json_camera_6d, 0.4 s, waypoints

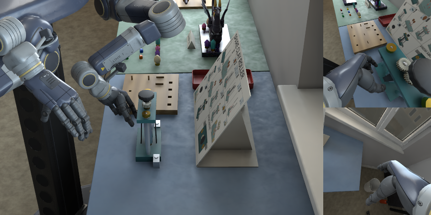R -218 37 1225, 3 82 56, 90 23 -38, 96, tips 15 -12 123, 21 106 124, 4 106 125, -13 107 122, -28 104 102. L -91 35 1741, 53 83 17, -15 29 -95, 42, tips 15 -6 125, 15 -82 125, 7 -43 74, -10 -40 66, -22 -39 59. Base. Camera 1100, -3 -83 -56
{"right": {"position": [-0.218, 0.037, 1.225], "rotation": [0.442, -0.517, 0.734, 0.897, 0.230, -0.378], "gripper": 0.096, "thumb": [0.015, -0.012, 0.123], "index": [0.021, 0.106, 0.124], "middle": [0.004, 0.106, 0.125], "ring": [-0.013, 0.107, 0.122], "little": [-0.028, 0.104, 0.102]}, "left": {"position": [-0.091, 0.035, 1.741], "rotation": [0.836, -0.476, -0.273, -0.146, 0.287, -0.947], "gripper": 0.042, "thumb": [0.015, -0.006, 0.125], "index": [0.015, -0.082, 0.125], "middle": [0.007, -0.043, 0.074], "ring": [-0.010, -0.040, 0.066], "little": [-0.022, -0.039, 0.059]}, "base": [0.000, 0.000, 0.000]}

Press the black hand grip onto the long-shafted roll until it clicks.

{"right": {"position": [-0.218, 0.037, 1.225], "rotation": [0.442, -0.517, 0.733, 0.897, 0.230, -0.378], "gripper": 0.096, "thumb": [0.015, -0.012, 0.123], "index": [0.021, 0.106, 0.124], "middle": [0.004, 0.106, 0.125], "ring": [-0.013, 0.107, 0.122], "little": [-0.028, 0.104, 0.102]}, "left": {"position": [-0.095, 0.041, 1.721], "rotation": [0.816, -0.515, -0.262, -0.049, 0.391, -0.919], "gripper": 0.020, "thumb": [0.015, -0.022, 0.124], "index": [0.015, -0.070, 0.125], "middle": [0.007, -0.043, 0.074], "ring": [-0.010, -0.041, 0.066], "little": [-0.021, -0.039, 0.060]}, "base": [0.000, 0.000, 0.000]}
